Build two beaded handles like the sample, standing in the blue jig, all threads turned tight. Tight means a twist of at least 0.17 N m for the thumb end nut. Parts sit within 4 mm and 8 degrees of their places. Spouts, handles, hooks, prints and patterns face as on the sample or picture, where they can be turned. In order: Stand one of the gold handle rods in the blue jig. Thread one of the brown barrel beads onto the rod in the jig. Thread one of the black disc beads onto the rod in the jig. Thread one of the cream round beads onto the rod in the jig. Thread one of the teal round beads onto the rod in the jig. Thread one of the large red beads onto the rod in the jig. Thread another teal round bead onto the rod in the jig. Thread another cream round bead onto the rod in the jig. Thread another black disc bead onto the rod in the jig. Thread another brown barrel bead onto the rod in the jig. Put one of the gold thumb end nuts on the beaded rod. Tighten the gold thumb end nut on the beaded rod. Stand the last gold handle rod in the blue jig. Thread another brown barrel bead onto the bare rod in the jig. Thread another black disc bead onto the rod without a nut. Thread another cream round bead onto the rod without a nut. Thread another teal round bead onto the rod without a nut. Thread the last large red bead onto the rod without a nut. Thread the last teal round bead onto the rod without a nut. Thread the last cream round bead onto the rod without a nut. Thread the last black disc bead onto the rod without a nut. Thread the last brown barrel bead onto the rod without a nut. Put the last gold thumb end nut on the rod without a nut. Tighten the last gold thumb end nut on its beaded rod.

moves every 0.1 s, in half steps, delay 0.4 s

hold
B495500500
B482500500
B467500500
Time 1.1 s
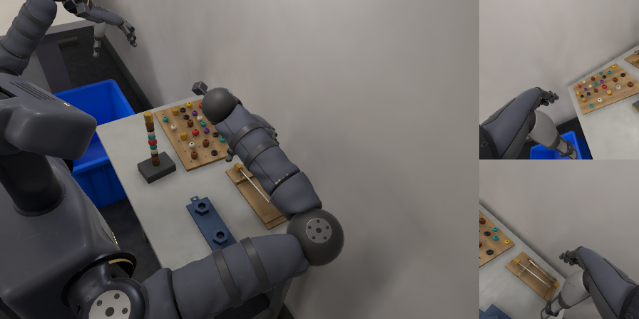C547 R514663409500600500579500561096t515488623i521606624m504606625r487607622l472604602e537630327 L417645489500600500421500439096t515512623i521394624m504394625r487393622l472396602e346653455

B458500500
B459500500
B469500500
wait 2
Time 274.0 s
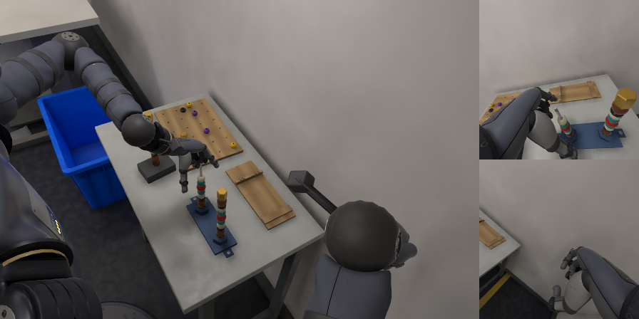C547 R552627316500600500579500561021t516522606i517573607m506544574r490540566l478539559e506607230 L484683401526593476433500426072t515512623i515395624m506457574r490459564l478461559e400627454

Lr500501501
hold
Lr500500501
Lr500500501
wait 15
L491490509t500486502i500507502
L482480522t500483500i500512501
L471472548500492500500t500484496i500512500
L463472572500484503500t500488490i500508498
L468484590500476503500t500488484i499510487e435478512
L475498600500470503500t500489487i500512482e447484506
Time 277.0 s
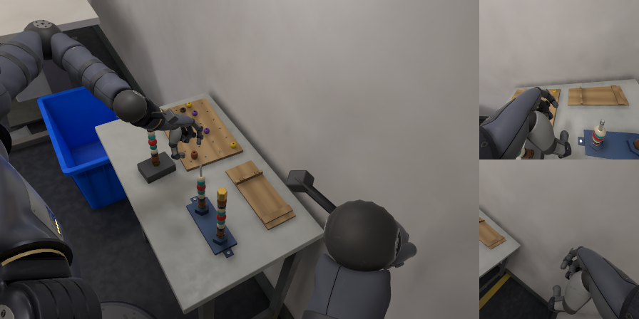C547 R552627316500600500579500561021t516522606i517573607m506544574r490540566l478539559e506607230 L475677425529594482449499414029t516483608i515421611m506457574r490460566l479461559e381622458

L480504604500466503500t500501500i500501500e486492500
L483504603500466503500t500500499i500503499m500500499r500500499
L483504603502466504500t500500499i500501500m500499500r500501500
L481504602502468504500t500499499i500503499m500500499r500500499
L480504604500468503500t500500501i500499500m500500501r500500501
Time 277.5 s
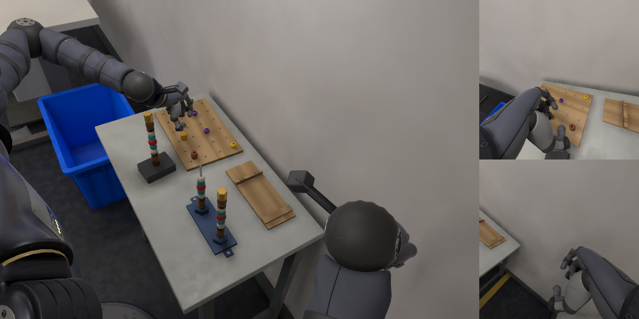C547 R552627316500600500579500561021t516522606i517573607m506544574r490540566l478539559e506607230 L471679453530595492479498402019t517477607i517429608m506457574r490460566l479461559e374621458

L480508604500466503500t500500501e514500500
L481514602502466504500e522498501
L485526597502468504500
L487540591502470504500
L487562577503474502500
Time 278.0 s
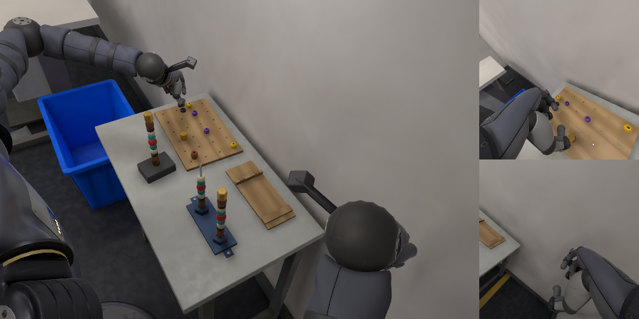C547 R552627316500600500579500561021t516522606i517573607m506544574r490540566l478539559e506607230 L466680482529596501510498400018t517477606i517430607m506457574r490460566l479461559e375621458

L489582561502480501500
L492594539502488501500e536540491
L496594519502494501500e534538490
L500574507e526530491
L500548500
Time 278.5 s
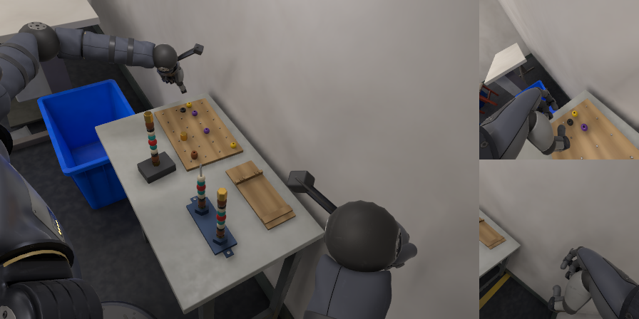C547 R552627316500600500579500561021t516522606i517573607m506544574r490540566l478539559e506607230 L462692506524597509536500407019t517477607i517430607m506456575r490460567l479461559e384627457

L498522499
hold
L501500498
hold
hold
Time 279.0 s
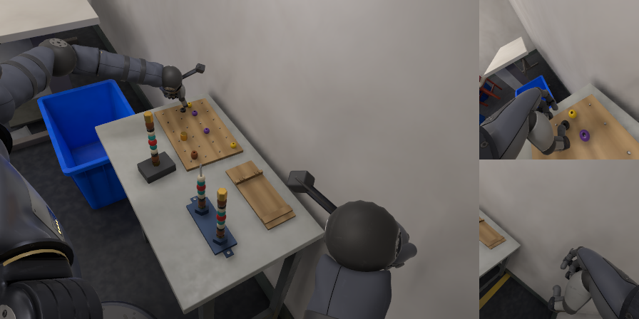C547 R552627316500600500579500561021t516522606i517573607m506544574r490540566l478539559e506607230 L461710511523597510540500408019t517477607i517430607m506456575r490460567l479461559e390634455

L500500500
hold
hold
L498514499
L498530499
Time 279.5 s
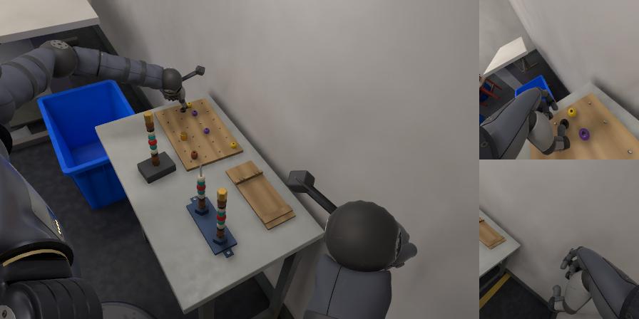C547 R552627316500600500579500561021t516522606i517573607m506544574r490540566l478539559e506607230 L461711511523597510540500408019t517477607i517430607m506456575r490460567l479461559e390634455

L500540500
L499542502
L500534500
L500520500
L498508499
L498502499
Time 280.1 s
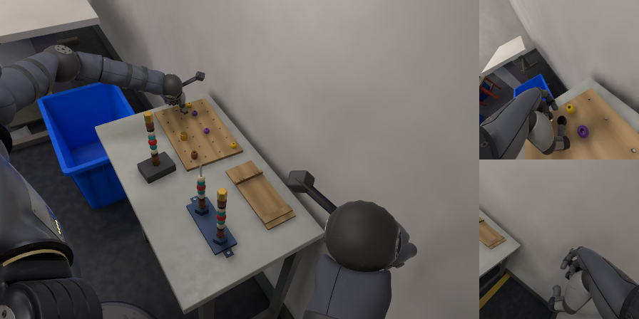C547 R552627316500600500579500561021t516522606i517573607m506544574r490540566l478539559e506607230 L461718511523597510540500408019t517477607i517430607m506456575r490460567l479461559e392638454

L500500500
hold
Lt500496500i500504501
Lt500495500
Lt501495500i501505500
Li501505500
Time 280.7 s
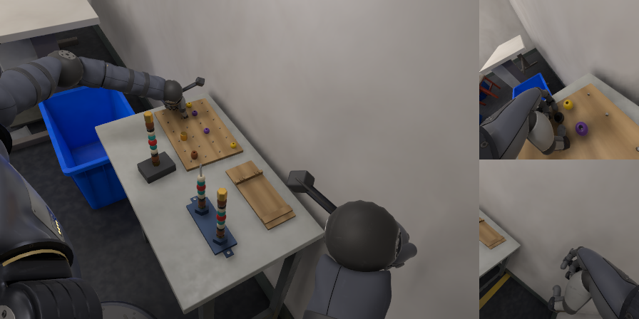C547 R552627316500600500579500561021t516522606i517573607m506544574r490540566l478539559e506607230 L461721510523597510540500408019t517477607i517430607m506456575r490460567l479461559e393640453

Li501505500
Lt500499500i500505500
Lt500502499i500501499r500500499
Lt500499498i500502498m500500498r500500498l500500499
L500498500t500497498i501503498m500500497r500500497l501500497
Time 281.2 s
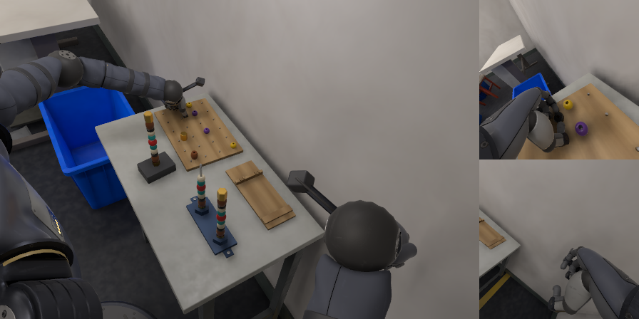C547 R552627316500600500579500561021t516522606i517573607m506544574r490540566l478539559e506607230 L461721510523597510540500408010t518471607i518436608m506456575r490460567l479461559e393640453

L500484500t500496499m500500497r500500497
L500464500i500504499m500500497r500500497l501499497
L500438493m500500497r500500497e475464511
L503416482500504500500t500498499m500500497r500500497l500500498e470452515
L507406466500510500500t500498499m500500497r500500497l500500498e461452514
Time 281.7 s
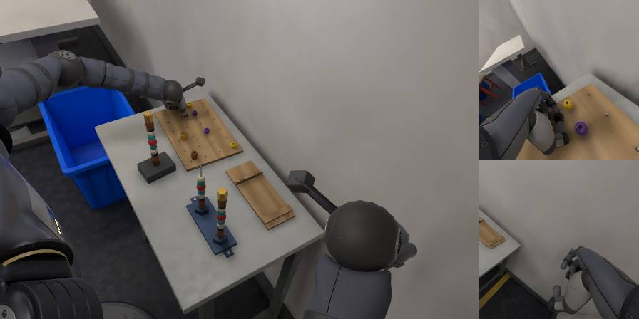C547 R552627316500600500579500561021t516522606i517573607m506544574r490540566l478539559e506607230 L461720511523597510540500408008t518470606i518438607m506456572r490460564l479461557e392639453

L510412448500516500500e456460510
L513428430498522499500i501505498m500500497r500499498l500499499e460464508
L518442417498528499500
L520456406499530502500
L521466402499530502500m500499499r499499499l500499499
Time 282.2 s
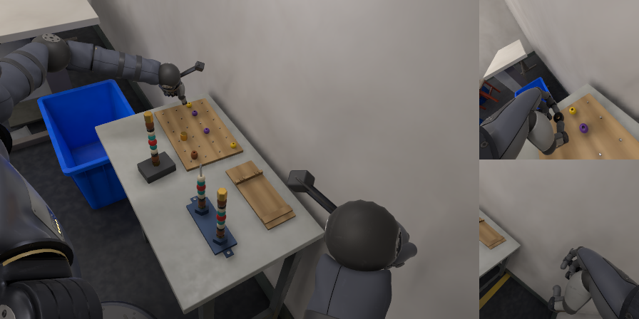C547 R552627316500600500579500561021t516522606i517573607m506544574r490540566l478539559e506607230 L462699503524597509534501406008t518470606i518438608m506456567r490460559l479460553e384629457

L521472402500530500500
L521472402500532500500e497488500
L521472402500532500500e502486501
L522474400497532500500e506484502
L522474400497532500500
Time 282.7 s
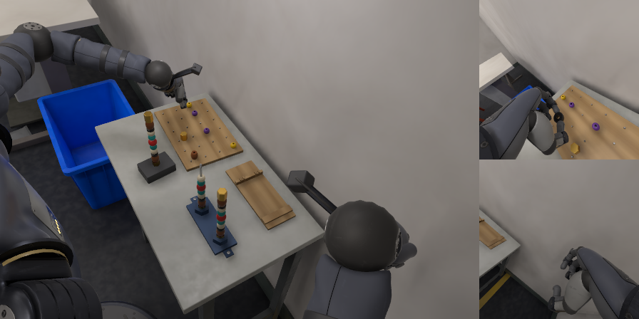C547 R552627316500600500579500561021t516522606i517573607m506544574r490540566l478539559e506607230 L467687478526597502507501400008t518470606i518438608m506456565r490459558l478459552e377624457

L522472400500532500500
L522472400500532500500
L522472400500530500500
L522472400499530502500e538488498
L522472400499532502500e541482497
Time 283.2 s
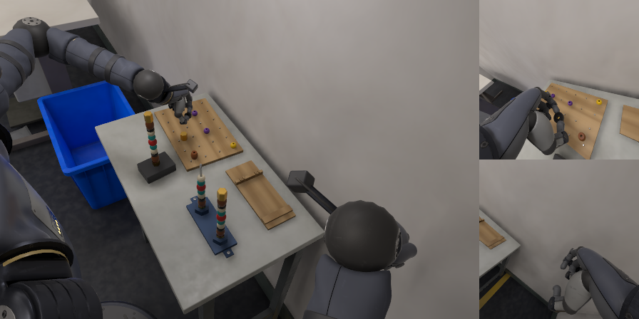C547 R552627316500600500579500561021t516522606i517573607m506544574r490540566l478539559e506607230 L472680454525597495481500402008t518470606i518438608m506455565r490458558l478459552e379621458

L522472400498532499500e546482494
L521474402498532499500
L520472403500530500500
L519476411500528500500
L512492438499520502500
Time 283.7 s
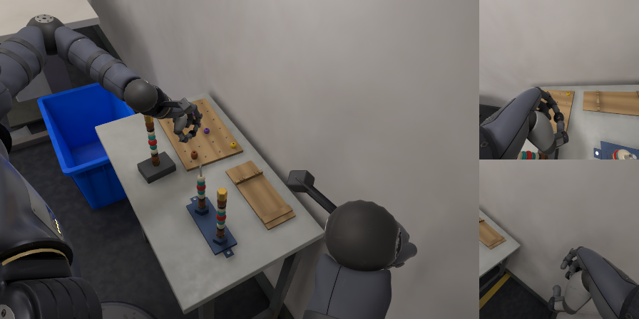C547 R552627316500600500579500561021t516522606i517573607m506544574r490540566l478539559e506607230 L478672424522597488450501413008t518470606i518438608m506455565r490458558l478459552e391618457

L506508467499510502500
L503512490498504499500
L501508498
hold
L498500499
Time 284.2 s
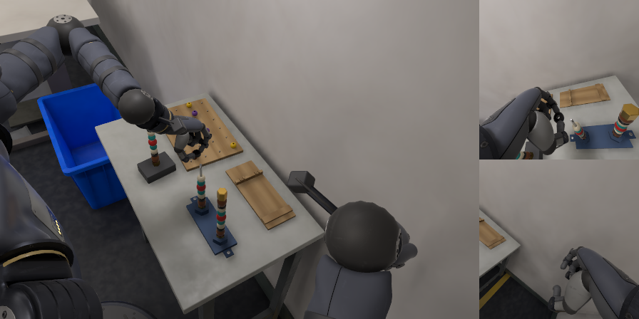C547 R552627316500600500579500561021t516522606i517573607m506544574r490540566l478539559e506607230 L482669404519597484434500425008t518470606i518438608m506455565r490458558l478459552e402617454

hold
hold
hold
hold
hold
